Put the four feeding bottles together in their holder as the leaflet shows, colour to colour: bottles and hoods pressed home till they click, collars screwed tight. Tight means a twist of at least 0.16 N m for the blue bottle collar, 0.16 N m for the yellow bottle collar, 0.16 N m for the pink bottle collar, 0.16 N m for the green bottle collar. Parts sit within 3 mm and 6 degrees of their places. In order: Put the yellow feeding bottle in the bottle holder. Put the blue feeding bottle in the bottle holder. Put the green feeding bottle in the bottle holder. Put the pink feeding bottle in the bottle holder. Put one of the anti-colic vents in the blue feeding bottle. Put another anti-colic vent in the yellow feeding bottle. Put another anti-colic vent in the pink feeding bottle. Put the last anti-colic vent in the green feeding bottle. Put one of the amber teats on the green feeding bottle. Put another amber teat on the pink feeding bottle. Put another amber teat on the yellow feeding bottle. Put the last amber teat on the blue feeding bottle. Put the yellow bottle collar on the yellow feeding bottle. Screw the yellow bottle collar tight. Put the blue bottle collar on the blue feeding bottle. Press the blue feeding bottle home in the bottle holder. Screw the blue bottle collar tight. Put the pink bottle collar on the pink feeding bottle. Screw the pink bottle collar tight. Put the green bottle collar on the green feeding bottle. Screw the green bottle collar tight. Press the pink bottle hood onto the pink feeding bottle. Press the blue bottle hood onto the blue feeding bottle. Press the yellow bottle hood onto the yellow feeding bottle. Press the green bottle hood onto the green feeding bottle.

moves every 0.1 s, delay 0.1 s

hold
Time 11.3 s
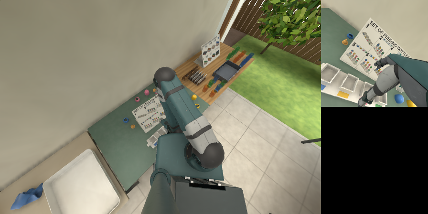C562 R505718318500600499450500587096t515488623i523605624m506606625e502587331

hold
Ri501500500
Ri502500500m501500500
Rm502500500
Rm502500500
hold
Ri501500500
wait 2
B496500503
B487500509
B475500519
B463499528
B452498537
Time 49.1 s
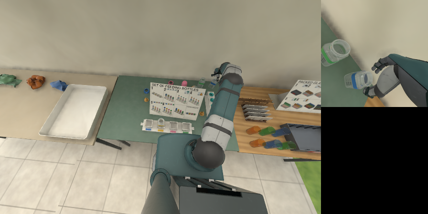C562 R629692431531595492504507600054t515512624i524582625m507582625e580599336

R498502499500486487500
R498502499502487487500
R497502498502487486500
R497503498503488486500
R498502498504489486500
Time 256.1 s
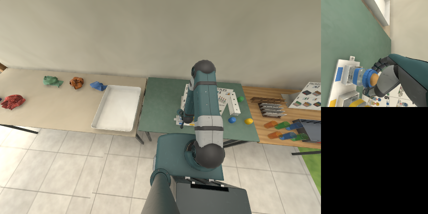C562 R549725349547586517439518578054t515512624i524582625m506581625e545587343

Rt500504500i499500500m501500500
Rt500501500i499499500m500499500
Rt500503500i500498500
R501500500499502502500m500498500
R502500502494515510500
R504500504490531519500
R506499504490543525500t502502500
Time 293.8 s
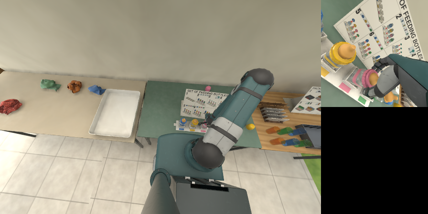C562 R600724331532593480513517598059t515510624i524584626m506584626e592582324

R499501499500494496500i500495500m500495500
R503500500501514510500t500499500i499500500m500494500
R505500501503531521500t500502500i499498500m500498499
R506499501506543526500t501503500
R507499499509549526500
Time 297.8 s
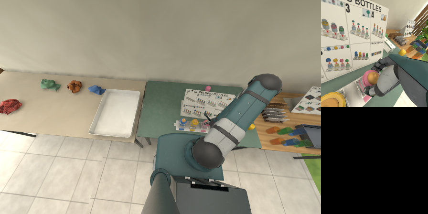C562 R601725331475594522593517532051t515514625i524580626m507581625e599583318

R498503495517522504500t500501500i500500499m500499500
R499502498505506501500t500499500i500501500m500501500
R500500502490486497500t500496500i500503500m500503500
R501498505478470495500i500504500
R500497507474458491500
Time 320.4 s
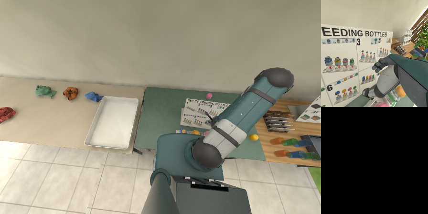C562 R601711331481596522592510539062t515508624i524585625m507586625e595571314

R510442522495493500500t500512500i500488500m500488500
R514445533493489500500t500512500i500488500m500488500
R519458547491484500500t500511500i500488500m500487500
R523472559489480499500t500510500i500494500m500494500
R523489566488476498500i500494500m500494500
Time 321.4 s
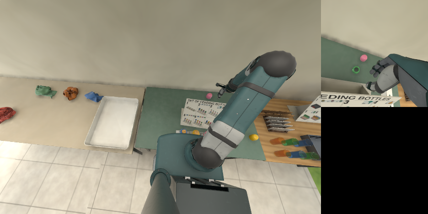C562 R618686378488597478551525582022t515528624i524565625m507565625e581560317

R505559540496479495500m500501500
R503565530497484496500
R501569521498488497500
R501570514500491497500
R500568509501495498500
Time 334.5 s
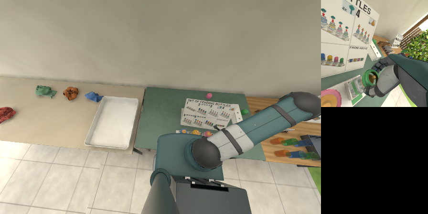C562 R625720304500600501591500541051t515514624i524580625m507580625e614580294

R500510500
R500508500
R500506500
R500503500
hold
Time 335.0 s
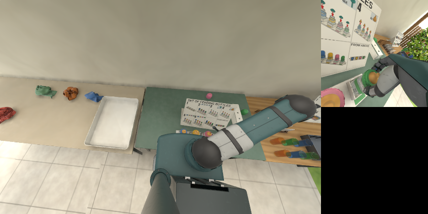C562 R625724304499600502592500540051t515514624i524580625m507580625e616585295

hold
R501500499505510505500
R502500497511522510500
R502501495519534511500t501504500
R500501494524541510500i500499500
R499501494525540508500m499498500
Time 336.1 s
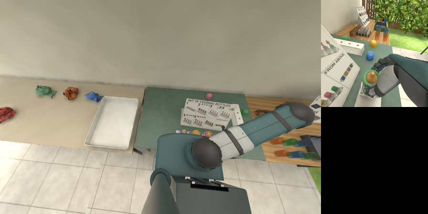C562 R625724303500586550594517470052t515513624i524580625m507581625e620591291

hold
R501499501498498500500m500501500
R502498503488485502500t500499500
R503497505478470504500
R503496506473458502500
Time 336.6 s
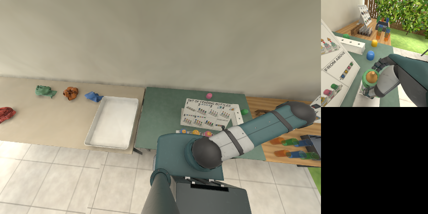C562 R625725303494590544596517477059t515510624i524584625m507584625e619588291

R502497507473451498500
R499498507475449494500
R498499507477447491500
R495500505478448487500
R494500504481449482500
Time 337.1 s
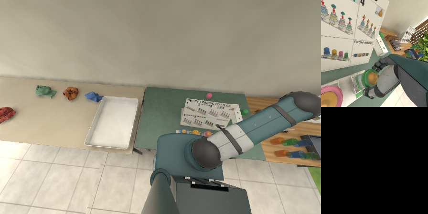C562 R625724304489598486584517552059t515510624i524584625m507584625e614579295

R493501502483454479500
R493502502486461478500t500505500i500495500m500495501
R495502501492477485500
R499502500498495496500i500495500m500495500
R503501499505514510500t500504500i499500500m500494500
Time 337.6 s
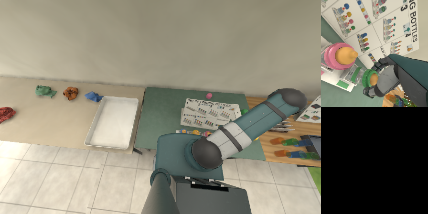C562 R624724304539587469534518592053t515513625i524581625m507581626e612585302

R505499499511531519500t501500500i499499500m500499500
R507499498515543522500t501503500i500498500m500498500
R506500496518549520500
R505500495520552516500
R503500494522552512500
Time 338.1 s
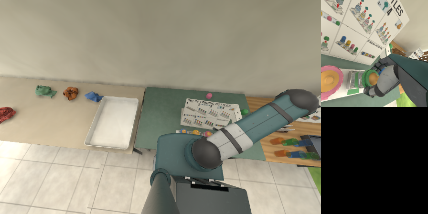C562 R625724304496598479575517564051t514514625i524580625m507580626e613580297

R501501493524552508500
R499501493527551504500
R497502493528546499500
R496503493527538496500t501502500m500498500
R497503496517522497500t500501500i499500500m500499500
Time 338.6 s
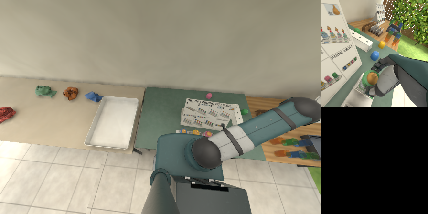C562 R625724303489593536598517486051t514514625i524580625m507580626e618585292

R498502499505506499500t500499500i500501500m500501500
R501500502489486502500t500496500i500504500m500503500
R503498504478470503500t500496500m500503500
R503497506473458501500
R501497507472451499500
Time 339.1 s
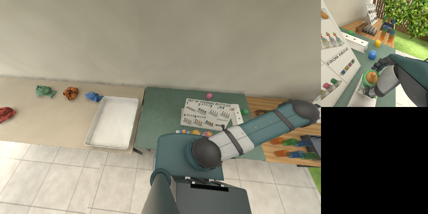C562 R625725303488593535598517487057t514511625i524583626m507583626e618585291

R500498507474448495500
R498499507477448491500
R495500506479448486500t501500500
R494500505481448482500
R493501503483453479500
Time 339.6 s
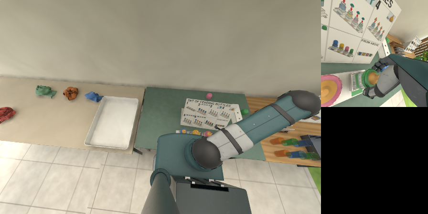C562 R625724304497597478574517565059t514510625i524584625m507584626e613580297

R493502501486462478500
R496501500492477485500
hold
hold
hold
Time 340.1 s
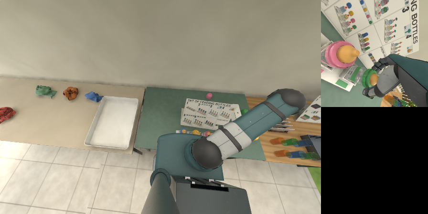C562 R624724304540586469533518593059t515510625i524584625m507584626e612585302

R499501500t500505500i500495500m500494500
R500501500501503502500
R503500500506515510500i500495500m500494500
R505499499511530519500t500499500i500501500m500500499
R507499498515542522500t501503500i499499500m499498499
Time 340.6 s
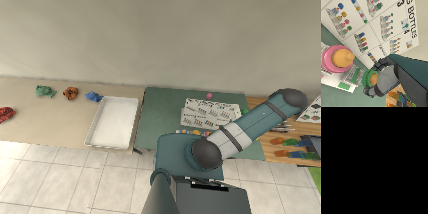C562 R624725304527591469545517587052t515513625i524580626m507580626e613584301

R506499496518549520500
R505499495520552516500
R503500494522553512500t500502500i500498500m500497500
R501501493525553508500
R499502492527551504500
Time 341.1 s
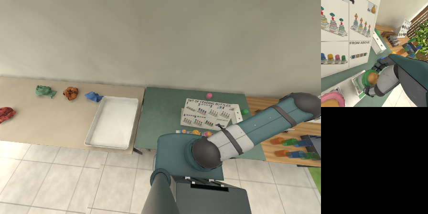C562 R625724304481598505595517525051t515514625i524580626m506580625e614580294

R497502493527545500500
R496503494526538497500i500499500m500498500
R497503496517523496500t500501500i500499500m500499500
R498502498505506498500t500499500i500501500m500501500
R501500502489486502500t500497500i500504500m500503500
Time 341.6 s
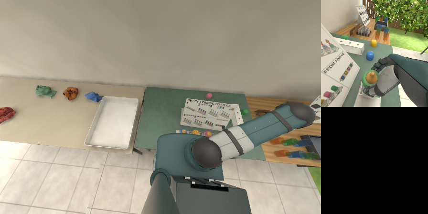C562 R625725303499587550594518470052t515514625i524580626m506581625e619590291

R503498505478470504500t500496500m500503500
R503497507473458501500
R501497507473451498500
R500498507474448495500
R498498507476447491500
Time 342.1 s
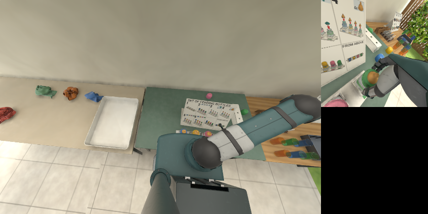C562 R625725303482598503595517527059t515510625i524584626m506584625e616581293

R495500505479447486500
R494501504481449482500
R493501503483454479500
R493501502486461478500t500505500i500496500m500495500
R496502501492477485500
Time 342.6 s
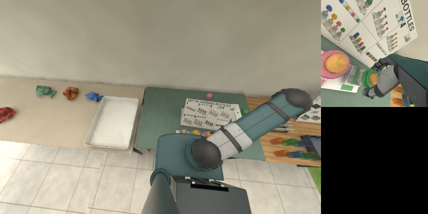C562 R624724304528591468544517588059t515510625i524584626m506584625e612582300

R499502500498495496500t500505500i500495500m500495500
R502501499505515510500t500504500i500501500m500495500
R505499499511531519500t501501500i500499500m500499500
R507499498515542522500t502502500i499498500m500498500
R506500497518549520500m500498499
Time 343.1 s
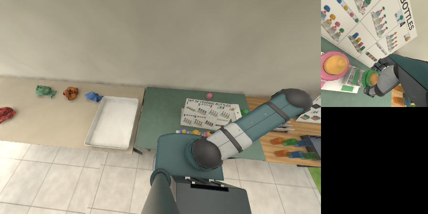C562 R625725304514594470557517581052t514514625i524581626m506580626e613582300

R505500495520552516500t502503499m500497499
R503500494522553512500
R501501493524552507500
R499501493526551504500
R497502493528546500500
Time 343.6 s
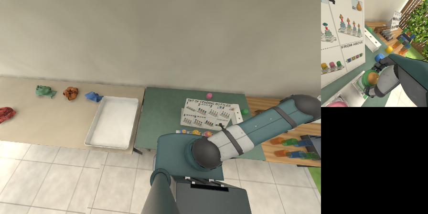C562 R625725303482597517598517509051t515514624i523580626m506580625e616581293

R496503493526538496500t500502500m500498500
R496503496517522496500t500501500i501500500m500499500
R498502499505506499500t499499500i500502500m500501500
R501500502489486502500t500496500i500504500m500503500
R503498504478470503500
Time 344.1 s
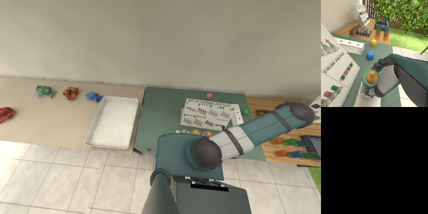C562 R625725303497588548594518472052t515514624i524581626m507581625e619591291

R503497506473458501500t500497500m500502500
R502497507473451498500
R499498507474448495500
R498499507477447491500
R495500506479448486500
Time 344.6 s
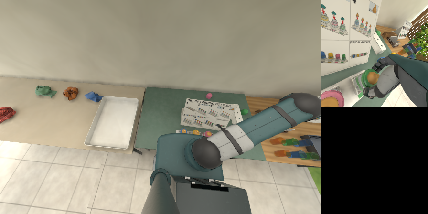C562 R625725303485599491588517544058t515510624i524584626m507584625e615580294

R494501505481449482500
R493502502483454479500
R493501501486462478500
R496500501492477486500
R499500501497491494500
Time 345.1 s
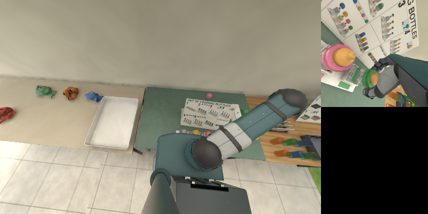C562 R624724304537587469536518592058t515510624i524584626m507584625e613584301

hold
hold
R500501500t500506500i500496499m500495500
R500501500501503502500
R503500500506516511500t500506500i500495500m500495500
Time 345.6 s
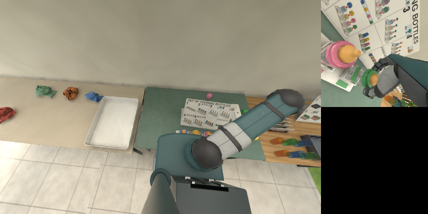C562 R624725304540586469534518592053t515513624i524582625m507581625e613586302

R505499499511531519500t500500501i500500501m499500500
R507499498515542522500t501503500i500499500m500499500
R506500497518548520500
R505500495520551516500
R503500494522553512500m500498500
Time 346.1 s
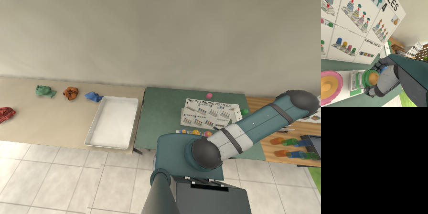C562 R625725304492598483580517557051t514514624i524581625m507581625e613580297

R501500493525553508500
R499501493527551504500
R497502493528545499500
R496503493526538497500t501502500
R497503495517523497500t500501500m500499500
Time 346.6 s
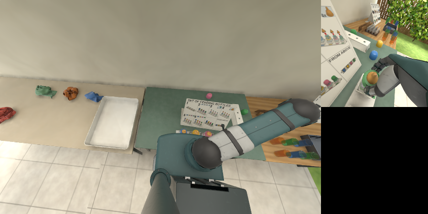C562 R625725303492591541597517481051t515515624i524581625m507581625e618586292

R499502499505506499500t500499500i500501500m500501500
R501500502489486501500t500496500i500504500m500503500
R503498505478470503500m500503500
R503497506473458502500i500502500
R502497507472451499500t500498500
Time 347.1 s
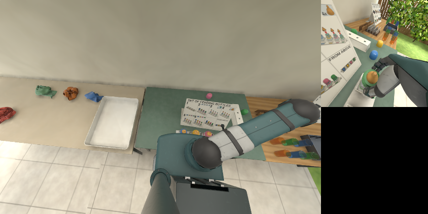C562 R625725303485595529598517494057t515512624i524584625m507584625e618586291

R499498507474448494500
R497499507477448490500
R496500506479448486500
R494501504480449482500
R493502502483454479500
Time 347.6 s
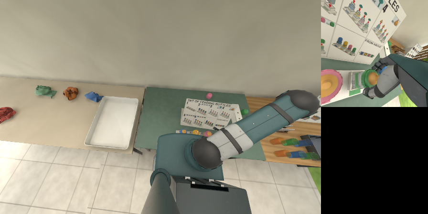C562 R625725304503597474568517572059t515510624i524584625m507584625e613580297

R493501502486462478500t500506500i500495500m500495500
R495501501492477486500
R499501500498494496500i500495500m500495500
R503501499505514509500t500499500i500501500m500495500
R505500499511531519500t500502500i500499500m500499500
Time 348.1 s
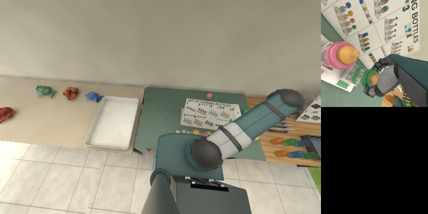C562 R624725304537588469537517591051t515514624i524581625m507580625e613586302

R507500498515543522500t501503500i500498500
R506500497518549521500
R505499496520552516500m500498499
R503500494522552512500
R501501493524552507500
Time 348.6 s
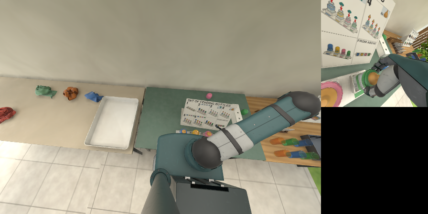C562 R625725304484599493589517542051t514514624i524580625m507580625e614580295

R499502493527551504500
R497502493528546500500
R496503493526538496500
R497503495517523496500t500501500i499500500m500499500
R499502499505506499500t499499500i500501500m500501500
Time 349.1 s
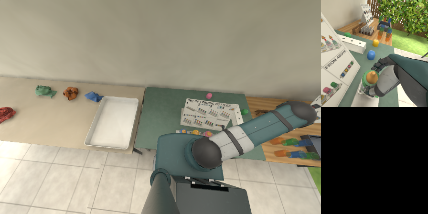C562 R625725303498588548594518472051t515515624i524580625m507581625e619589291

R501500502489486502500t499496500i500504500m500503500
R503498505478470503500m500503500
R503497506473458501500
R501497507472451498500t500498500m499500500
R499498507474448495500
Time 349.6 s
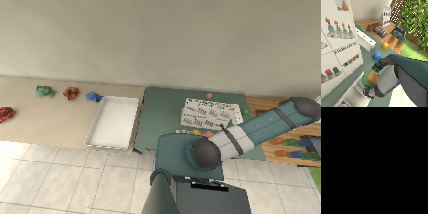C562 R625725303482597516598516511058t514511624i524584625m507584625e617584292

R498499507476447491500
R496500506479448486500
R494500505481449482500
R493501502483454479500
R493502501486462478500
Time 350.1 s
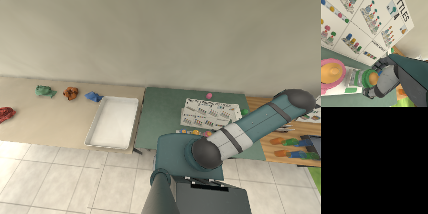C562 R624725304515594470555517582059t515510624i524584625m506584625e613581298

R495501501492477486500
R499500500497492494500
R500500500
hold
hold
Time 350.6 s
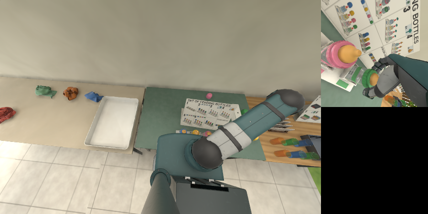C562 R624725304540586469534518593059t515510624i524584625m506584625e613586302

hold
R500501500t501505500i500495500m500496500
R501501500501502502500
R503500500505515510500t500505500i500495500m500495500
R505499499510531519500t500504500i499500500m500496500
R507499498515542522500t500502500i499499500m501500500
R506499497518549520500t501503500i499498500
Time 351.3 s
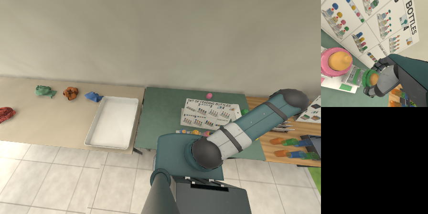C562 R624725304527591469545517588051t515514624i524580625m506580625e613583300

R505500495520552516500m500499500
R503500494522553512500
R501501493524553508500m499498500
R499501493527551504500
R497502493528546499500
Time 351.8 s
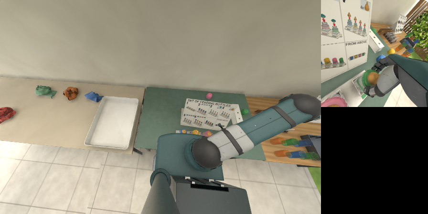C562 R625725304480597511597518517051t514514624i524580626m506581625e616582293

R496503493526538496500t501502500i500498500m500498500
R497503495517522497500t500501500i500499500m500499500
R499502499505506499500t500499500i500501500m500501500
R501500502490486501500t499496500i500504500m500503500
R503498504478469503500m500503500
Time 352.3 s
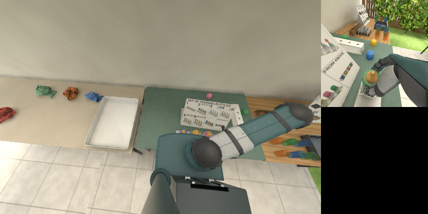C562 R625726303499587550594518470052t515514624i524581626m506581625e620592291

R503497506473458502500i500502500
R501497507473452499500t500498500
R499498507474448494500t501499500
R498499507476447491500
R496500506479448486500
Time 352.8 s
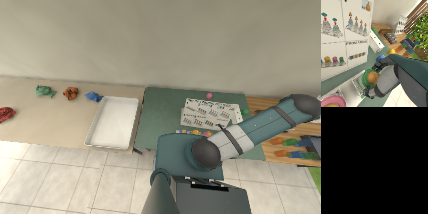C562 R625725303483599497592517536059t514510624i524584626m506584625e615581294

R494500505481449482500
R493501502483454479500
R493502501486461478500t500505500i500495500m500495500
R495502501492477486500
R499501500498494496500i500495500m500495500
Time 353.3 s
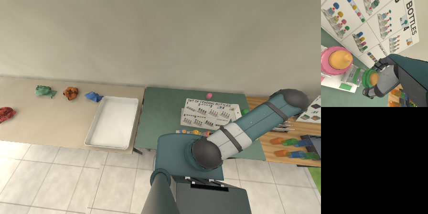C562 R624725304533589468539517590057t515511625i524583626m506583625e613585301

R503500499505514509500t500504500i500501500m500495500
R505500499511531519500t500500499i500499500m501500500
R506499498515542522500t501503500i500498500m500499500
R506499497518549520500
R505500495520552516500
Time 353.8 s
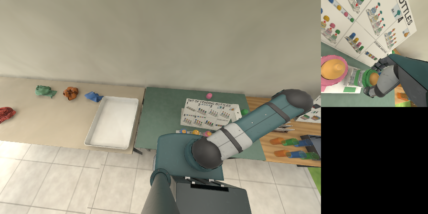C562 R625726304508596472563517576052t515514624i524581626m506580625e613582298

R503500494522553512500m500497500
R501501493524552508500
R499502493527551504500
R497503493528546499500
R496503493526538497500t501502500m500498500
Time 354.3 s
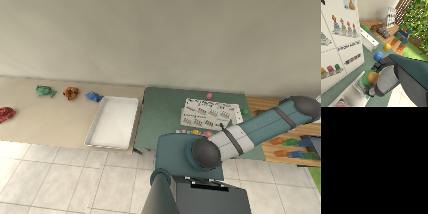C562 R625726304483596524598517501051t515514625i524580626m506580626e617584292

R497503496517522497500t500501500i500499500m500499500
R498502499505506499500t499499500i500501500m500501500
R501500502490486501500t499497500i500504500m500503500
R503498505478470503500t500496500i500504500m500503500
R503497506473458502500t500497500i500503500
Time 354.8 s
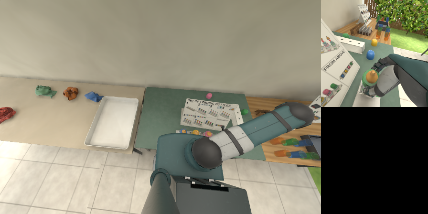C562 R625726303495590544596517477054t515513625i524582626m506583626e619590291

R501497507472451499500
R499498507474448494500
R497499507477448491500
R496500506479448486500
R495500505480449482500
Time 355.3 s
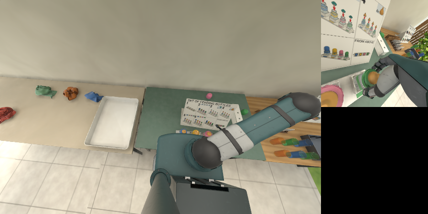C562 R625725304488598486584517551059t515510625i524584626m506584626e614581295

R493501502483453479500
R493502501486461478500
R495502501492477485500
hold
hold
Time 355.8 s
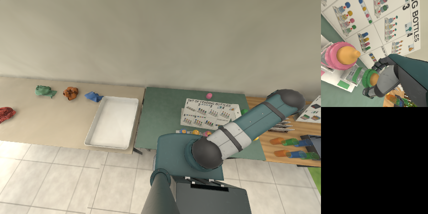C562 R624726304539587469534518592059t515510625i524584626m506584626e613587302

hold
Rt500505500i500496500m500495500
R501500500501503502500
R503500499505515510500i500495500m500495500
R506500499510530519500t500504500i500495500m500495500
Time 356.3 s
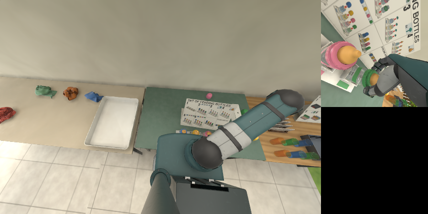C562 R624726304536588469537518591052t515514625i524581626m506581626e613587302

R507499498515542522500t501502500i499499500m500498500
R506499497518549520500t501503499m500499499
R504500495521552516500
R503500494522553512500
R501501493524552508500m500498500
